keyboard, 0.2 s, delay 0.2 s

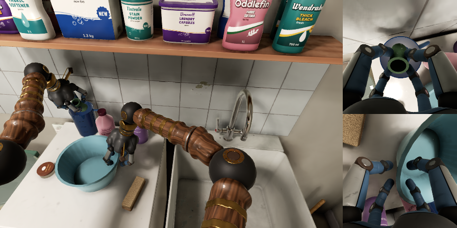R -238 745 543, -34 94 -4, -73 -24 63, 50, tips 0 -35 179, 35 0 179, 0 35 179, -35 0 179. L -482 637 808, 13 88 46, 88 -32 36, 43, tips 0 28 179, 33 -1 179, 0 -34 178, -30 0 179. Camera 1740, 1 66 75, 100 -1 0

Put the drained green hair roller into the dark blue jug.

R> d26 r35 w3 x1 L> d1 f5 w1 x15
